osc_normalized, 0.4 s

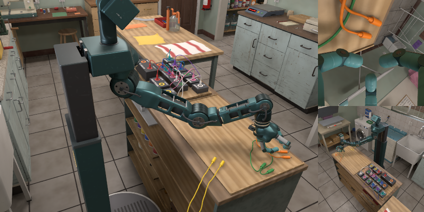R 660 -370 961, 63 -39 -67, 65 -21 73, 28, tips 0 -23 137, 19 11 137, -19 11 136. Base. Camera -186 -919 1717, 35 76 -54, 91 -41 1

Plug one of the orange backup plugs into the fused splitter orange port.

[-0.013, -0.017, -0.021, 0.400, -0.271, -0.585, 0.62, 0.000, 0.000, 0.000, 0.000, 0.000, 0.000, 0.000, 0.000, 0.000, 0.000, 0.000, 0.000]
